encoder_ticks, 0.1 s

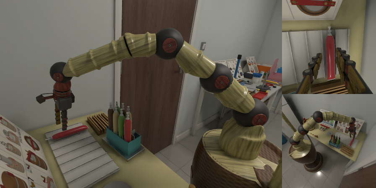R joints -10 52 -2 64 -13 55 145, 856 89 102, 22 -15 -96, 75 -60 27, 37. Torso joints 85. Base. Camera 392 662 540, 15 -92 -37, -98 -19 7
1938,2639,2024,2778,1898,2674,3698,37,85,0,0,2048

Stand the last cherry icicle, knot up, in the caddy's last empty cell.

1930,2663,2024,2754,1862,2681,3727,37,86,0,0,2048
